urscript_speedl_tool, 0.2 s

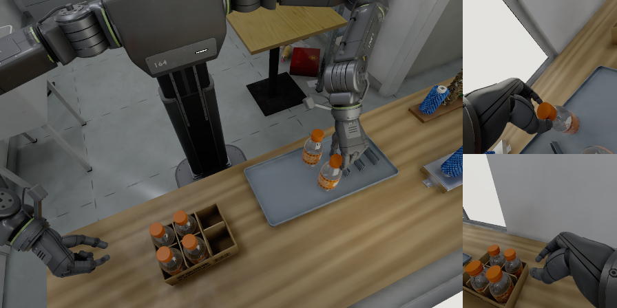R -310 532 131, 59 77 25, 40 0 -92, 6, tips 13 26 104, 13 52 105, 5 37 62, -8 34 56, -18 33 50. L 218 579 355, 0 100 0, -20 0 98, 20, tips 12 -16 105, 12 -62 106, 5 -36 62, -8 -33 55, -18 -33 50. Base. Camera 1610, -7 83 55, 100 9 0

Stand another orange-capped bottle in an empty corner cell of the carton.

speedl(in_tool([0.000, 0.000, 0.000, 0.00, 0.00, 0.00]), a=5) # right
rq_move(235) # right
set_thumb([0.000, 0.000, 0.000]) # right
set_index([0.000, 0.000, 0.000]) # right
set_middle([0.000, 0.000, 0.000]) # right
set_ring([0.000, 0.000, 0.000]) # right
set_little([0.000, 0.000, 0.000]) # right
speedl(in_tool([0.000, 0.000, 0.006, 0.00, 0.00, 0.00]), a=5) # left
rq_move(214) # left
set_thumb([0.000, -0.018, 0.000]) # left
set_index([0.000, 0.028, 0.000]) # left
set_middle([0.000, 0.000, 0.000]) # left
set_ring([0.000, 0.000, 0.000]) # left
set_little([0.000, 0.000, 0.000]) # left
set_base([0.000, 0.000, 0.00])
